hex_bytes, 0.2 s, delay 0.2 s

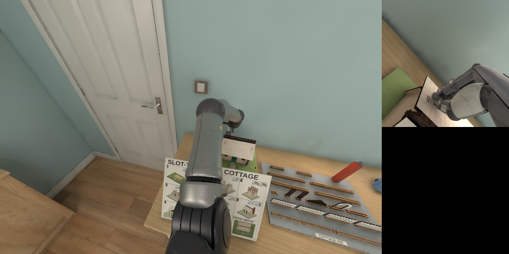R 236 563 588, -7 98 -19, 28 20 94, 0, tips 11 35 102, 19 39 104, 5 42 106, -8 35 51. Base. Head -75 40. Camera 713, 0 64 76, 100 0 0

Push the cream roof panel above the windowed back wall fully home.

801806823800800800FFF8188D97857E67967C77F47937B38008077EC800800800800800
